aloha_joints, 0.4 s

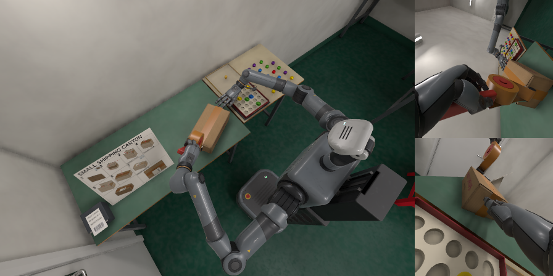R joints 57 40 -47 56 117 -68 -76, 669 -139 830, 3 29 -96, 10 95 29, 28, tips 58 103 74, 33 143 97, 6 152 102, -22 144 97. L joints -9 76 31 120 121 -56 -68, 522 325 1093, 62 -19 -76, -14 93 -35, 15, tips 21 -30 124, 25 -64 124, 6 -59 122, -13 -53 117. Torso joints 606. Base. Camera 217 471 1968, 30 -26 -92, -70 -72 -2
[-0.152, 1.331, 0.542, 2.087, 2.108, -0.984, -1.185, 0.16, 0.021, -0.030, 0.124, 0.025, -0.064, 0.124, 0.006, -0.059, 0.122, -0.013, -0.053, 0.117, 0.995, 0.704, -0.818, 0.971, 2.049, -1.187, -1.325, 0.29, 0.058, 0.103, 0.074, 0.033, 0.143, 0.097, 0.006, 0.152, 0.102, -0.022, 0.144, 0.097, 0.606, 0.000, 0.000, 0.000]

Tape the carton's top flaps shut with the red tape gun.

[-0.205, 1.084, 0.622, 1.995, 2.243, -1.059, -1.372, 0.01, 0.020, -0.065, 0.109, 0.023, -0.046, 0.117, 0.006, -0.050, 0.117, -0.012, -0.043, 0.111, 0.994, 0.707, -0.819, 0.977, 2.048, -1.186, -1.321, 0.29, 0.057, 0.104, 0.074, 0.033, 0.142, 0.097, 0.006, 0.153, 0.102, -0.022, 0.144, 0.097, 0.606, 0.000, 0.000, 0.000]
